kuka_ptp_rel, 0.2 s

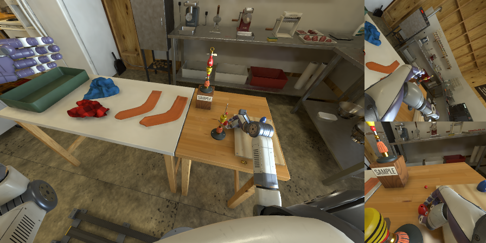R joints 2 14 26 105 29 -63 37, 551 -408 820, 47 47 -75, 70 -71 0, 13, tips 15 27 124, 15 65 125, 7 44 69, -10 40 61, -21 39 55. L joints 48 21 17 119 83 -92 93, 479 182 1299, -4 -100 7, -98 6 20, 96, tips 15 12 123, 21 -106 124, 4 -106 125, -13 -107 122, -28 -104 102. Torso joints 675. Camera 127 -22 1387, 66 -19 -73, -27 -96 0

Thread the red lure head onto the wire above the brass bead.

R: PTP_REL {A1 0.14, A2 0.08, A3 0.06, A4 0.36, A5 -0.05, A6 -0.49, A7 0.19}
R: GRIP(0.0)
R: SET_middle({middle_x 0.1, middle_y 0.1, middle_z -1.7})
R: SET_ring({ring_x 0.1, ring_y -0.1, ring_z -1.7})
R: SET_little({little_x -0.5, little_y 0.1, little_z -1.6})
